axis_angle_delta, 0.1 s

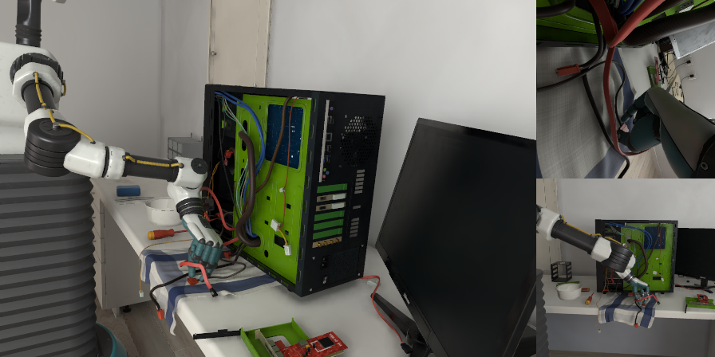R 321 -595 756, -34 -19 -92, 48 -88 0, 6, tips 15 31 124, 15 61 126, 6 43 73, -10 40 65, -21 39 59. Camera -17 -1414 1188, 52 83 -21, 85 -52 6

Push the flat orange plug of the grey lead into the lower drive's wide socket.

position: 0.2 -0.2 0.1; rotation: -0.10 0.10 -0.99 4.5; gripper: 0.6; thumb: 0.0 0.2 0.0; index: 0.0 0.0 -0.1; middle: 0.0 0.0 0.0; ring: 0.0 0.0 0.1; little: 0.0 0.0 0.1
